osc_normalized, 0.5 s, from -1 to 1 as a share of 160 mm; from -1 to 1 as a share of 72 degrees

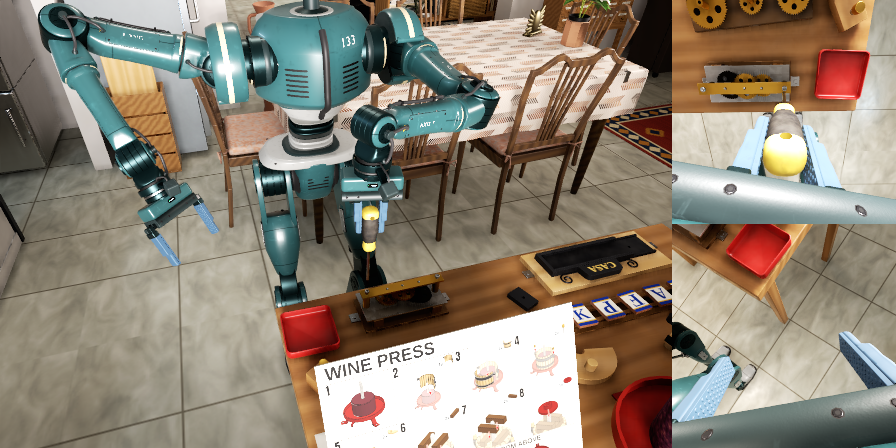R 339 -351 177, 36 36 -86, 71 -70 0, 110. L 487 -7 260, 1 0 -100, -24 -97 0, 33. Base. Camera 1154 -261 816, -76 21 -61, 28 96 -1

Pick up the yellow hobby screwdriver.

[0.000, 0.000, 0.000, 0.000, 0.000, 0.000, -1.00, 0.001, -0.004, -0.054, -0.002, 0.003, 0.000, 1.00, 0.000, 0.000, 0.000]
